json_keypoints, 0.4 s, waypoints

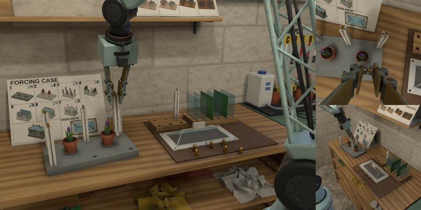R 699 -117 250, 28 -22 -93, -58 -81 2, 21. Camera 74 658 550, 47 -83 -32, -87 -49 1
{"arm": {"points": [665.6, -90.5, 362.2, 711.1, -99.9, 249.6, 687.1, -133.5, 250.3]}}

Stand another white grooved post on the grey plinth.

{"arm": {"points": [700.7, -12.9, 334.9, 740.1, -28.7, 222.2, 728.6, -45.0, 222.2]}}
